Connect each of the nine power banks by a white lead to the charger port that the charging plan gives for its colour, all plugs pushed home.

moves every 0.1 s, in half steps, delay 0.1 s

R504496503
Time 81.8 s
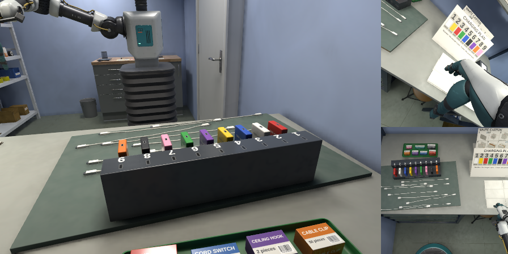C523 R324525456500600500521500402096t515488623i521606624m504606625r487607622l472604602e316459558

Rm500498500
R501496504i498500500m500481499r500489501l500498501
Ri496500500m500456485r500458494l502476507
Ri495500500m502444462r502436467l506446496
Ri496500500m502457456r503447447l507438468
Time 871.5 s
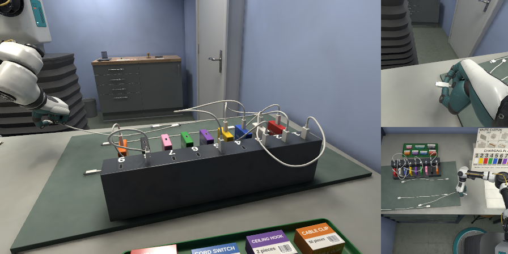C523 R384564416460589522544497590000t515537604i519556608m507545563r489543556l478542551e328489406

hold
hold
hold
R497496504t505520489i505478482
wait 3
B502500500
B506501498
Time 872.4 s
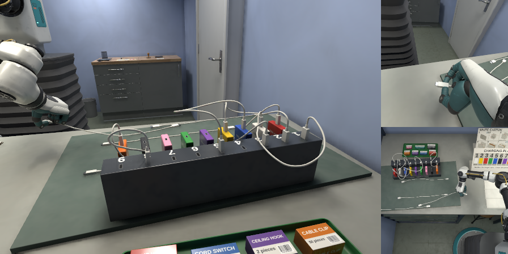C523 R384564416460589522543497590000t516536604i519556608m507545563r489543556l478542551e329489406

R500498502 B511502496
B518503494
B524504492
B530505489
B534506488
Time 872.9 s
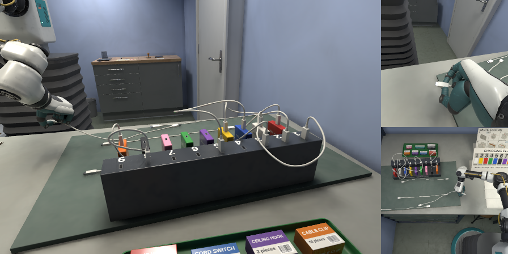C523 R390565416461589523545497589000t516536604i519556608m507545563r489543556l478542551e336489409

B539506487
B542507485
B545507484
B548508483
B550508483
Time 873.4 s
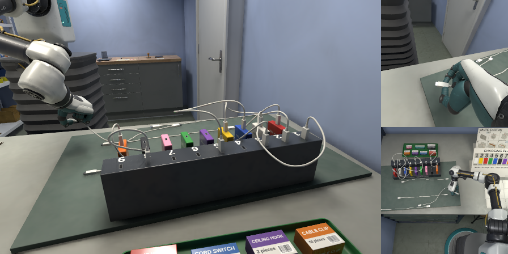C523 R406565418462589525550497586000t516536604i519556608m507545563r489543556l478542551e352489413

B552508482
Rt506520490i506478481 B552508482
B552508482
B551508482
B550508482
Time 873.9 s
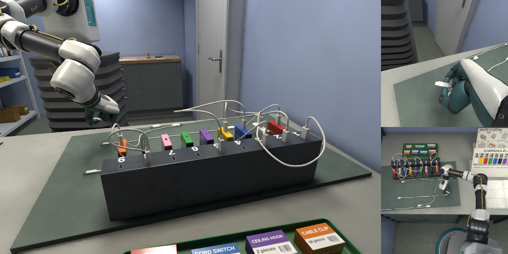C523 R426565418464589528556497583000t517535605i519555607m507545563r489543556l478542551e372489418

Rt504522488i505479483 B547508483
B544507485
Rt504524486i505480484 B541506486
B536506487
B531505489
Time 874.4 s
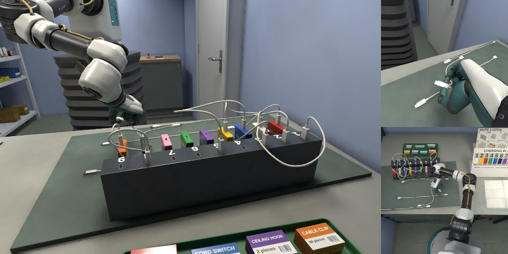C523 R444565418465589530561497579000t518535606i519554606m507545563r489543556l478542551e388489420

B526504491
B521504493
B515503495
B509501497
hold
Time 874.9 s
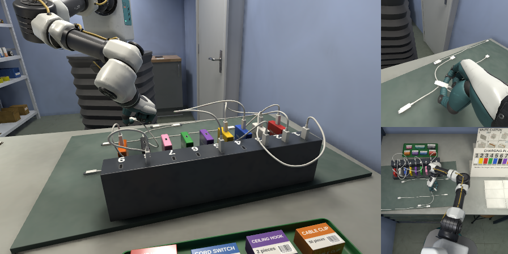C523 R452565417466589531563497577000t518535606i519555606m507545563r489543556l478542551e396489421

hold
hold
hold
hold
hold
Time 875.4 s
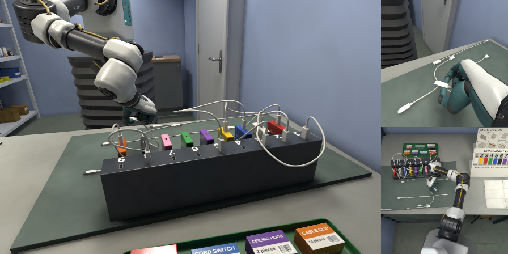C523 R451565417466589531563497577000t518535606i519555606m507545563r489543556l478542551e395489421

hold
hold
R500490490499510506500
R502482478499522514500t503524485i505480485
R503474464500532522500
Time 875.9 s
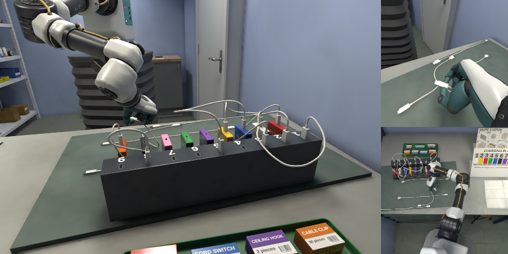C523 R452564415465588532567499575000t518535606i519555606m507545563r489543556l478542551e396489421

R504470458501540529500
R503466454502548533500
R501466453501550537500
R491476460496546542500
R485488471489538547500
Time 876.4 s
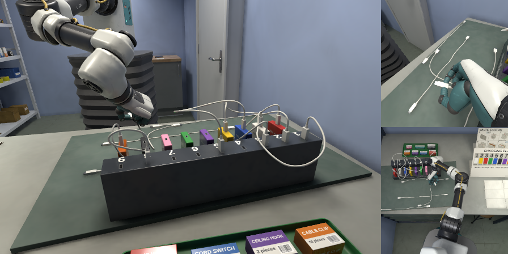C523 R452557404458577548587520545000t516535606i519555606m507545563r489543556l478542551e399488420

R479502480481528549500
R480510488470518549500
R482514488465516548500
R484512487459516545500
R491508484454518540500
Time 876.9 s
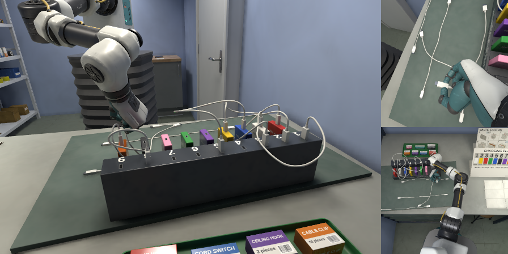C523 R447558399438565544577562517000t516535606i519555606m507545563r489543556l478542551e399490421

R497502483451518536500
R504496480446520529500
R508490479443522522500
R514486478443522514500
R520480479442522507500
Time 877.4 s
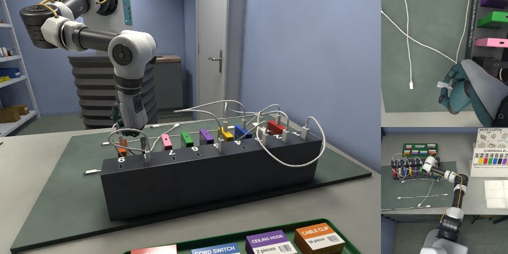C523 R447559392427563528557578473000t516535606i519555606m507545563r489543556l478542551e398493422

R526474482441524501500
R530470483442524495500
R533464486443524489500
R536458491444524483500
R538454495445522478500
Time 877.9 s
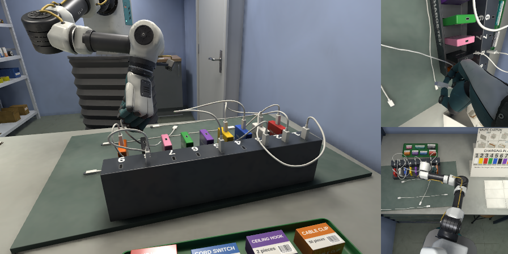C523 R454553387433574508548551428000t516535606i519555606m507545563r489543556l478542551e397497424

R538450493446520472500
R536452484449522470500
R528456469451526470500
R514474448453534477500
R502490433456538486500
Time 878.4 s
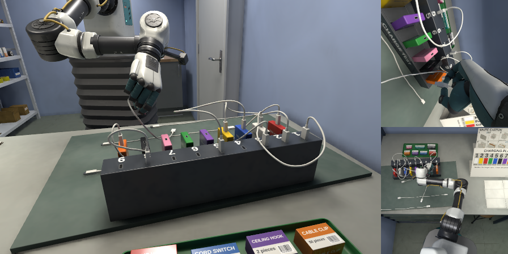C523 R464542380452586483536502407000t516535606i519555606m507545563r489543556l478542551e399506428

R498516445468532496500
R499532463479522502500
R500534480489512504500
R500526492495504503500
R498514498
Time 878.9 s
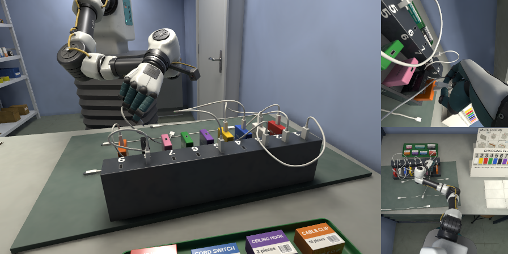C523 R464547369450583476515481403000t516535606i519555606m507545563r489543556l478542551e410519438

hold
hold
hold
hold
hold
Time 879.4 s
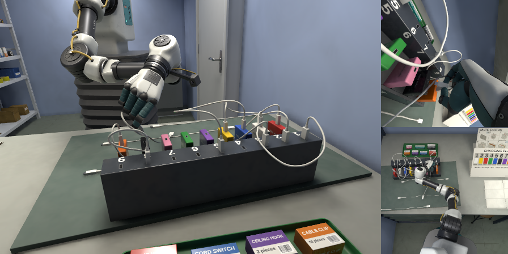C523 R463549369450583476516481403000t516535606i519555606m507545563r489543556l478542551e410520438

hold
R500496502499500508500
R502494500495502515500
R504496501494504521500
R504494499493504527500
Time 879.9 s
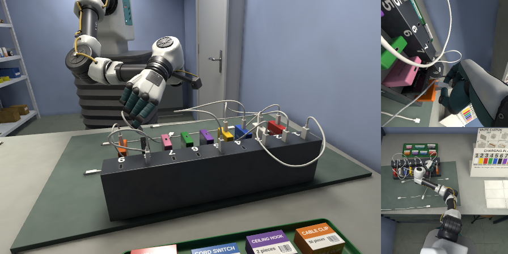C523 R463548369442578475516481403000t516535606i519555606m507545563r489543556l478542551e415522441

R502494498492504531500
R502494498489502535500
R502496500489502537500
R502498500491504535500
R506502501492504531500
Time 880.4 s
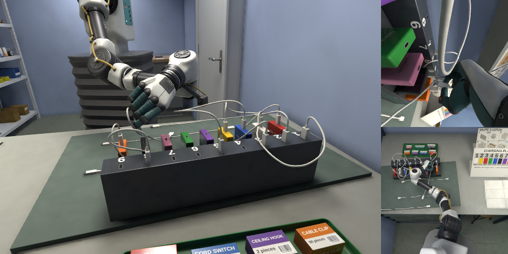C523 R463547368422556472519479404000t516535606i519555606m507545563r489543556l478542551e429524448

R510506500491502527500
R510508502494500521500
R506506503495498513500
R502500502
R500498502500500502500
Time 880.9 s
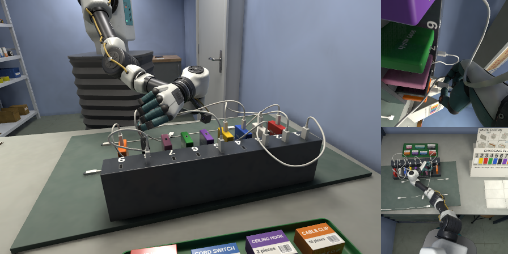C523 R465549367414541470522478405000t516535606i519555606m507545563r489543556l478542551e437523451

hold
hold
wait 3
R496494501
hold
hold
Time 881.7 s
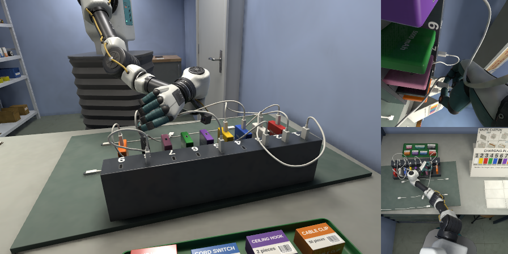C523 R465548367414541471522479405000t516535606i519555606m507545563r489543556l478542551e437523451

hold
R501502506497500504500
R503506507497500507500
R505508507
R505502505
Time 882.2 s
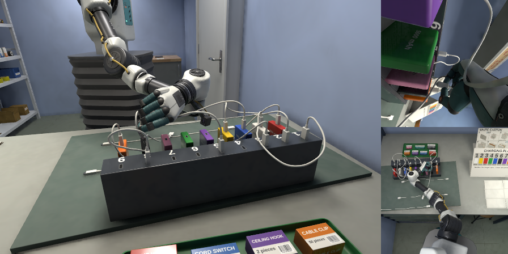C523 R466550368412538470523478405000t516535606i519555606m507545563r489543556l478542551e439523452

R501500504
hold
hold
R497496504
R499498504
hold
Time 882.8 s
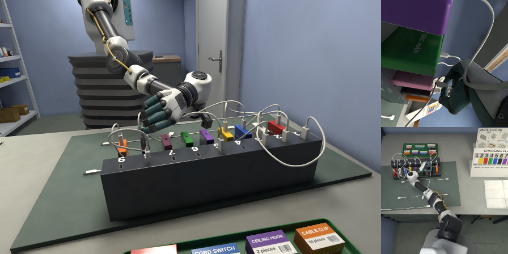C523 R466550368412538470523478405000t516535606i519555606m507545563r489543556l478542551e440523453

R499498504
R497498504
R497500504
R497502504
hold
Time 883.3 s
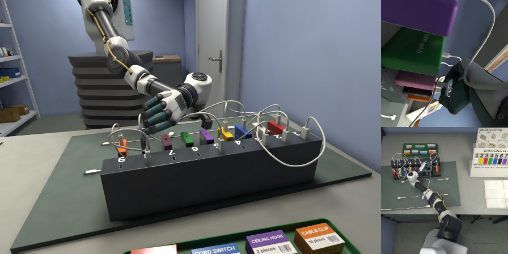C523 R466551368412538470523478405000t516535606i519555606m507545563r489543556l478542551e440523453

hold
R500498502500500502500
hold
hold
hold
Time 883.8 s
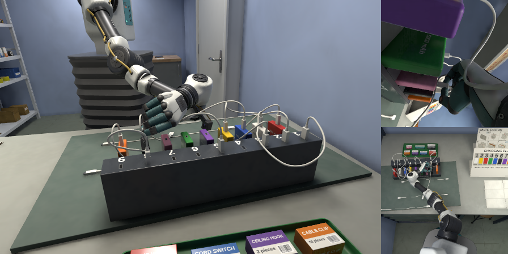C523 R466552368412537470523478405000t516535606i519555606m507545563r489543556l478542551e441523453

R497498504
hold
R497500504
hold
R498500502
hold
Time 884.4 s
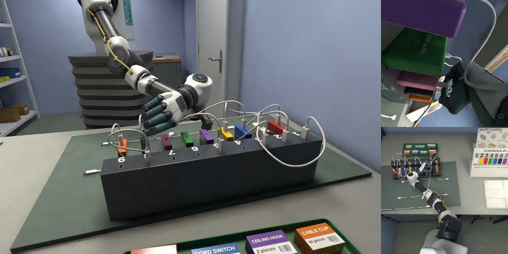C523 R466552368412537470523478405000t515535606i519555606m507545563r489543556l478542551e441523453

hold
hold
R497500504
R497502504498500500500
R497504504496500499500
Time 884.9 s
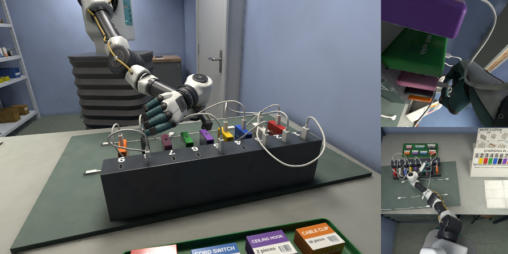C523 R466552368412537470523478405000t515535606i519555606m507545563r489543556l478542551e441523453

R497504504496500499500
R497504504
hold
R497506504500500500500
hold
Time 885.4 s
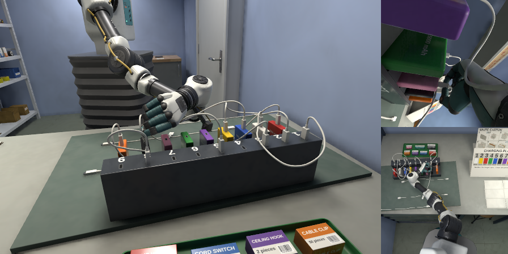C523 R466552368412537469523475406000t515535606i519555606m507545563r489543556l478542551e441523453

hold
hold
R495506503500500500500
R495506503498500500500
R495508503496500499500
R497508504496500499500
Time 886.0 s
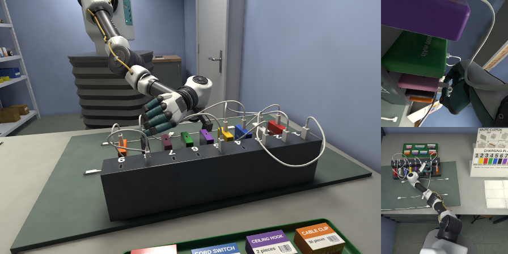C523 R466552368413537469522474406000t514536606i519555606m507545563r489543556l478542551e441523454

R497508504
hold
R495510505500500502500
hold
hold
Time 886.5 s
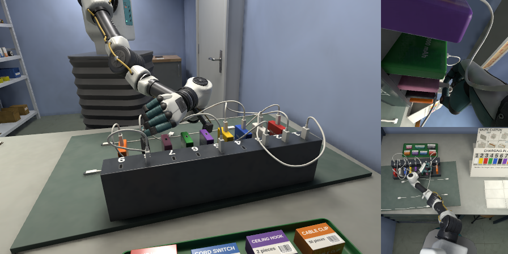C523 R466553368413537468522471407000t514536605i519555606m507545563r489543556l478542551e441523454

hold
R498492502
R495486503
R493486503504500503500
R493490503507500503500
